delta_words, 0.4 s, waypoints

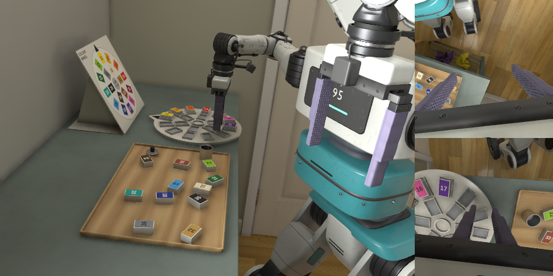R 74 481 1175, 0 100 0, -16 0 -99, 37. L 237 266 554, 0 100 0, 41 0 -91, 128. Base. Camera 551, 3 41 91, 100 -8 0

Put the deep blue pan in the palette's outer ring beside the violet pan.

R left 57 near 132 ccw 6 L up 1 B500500500
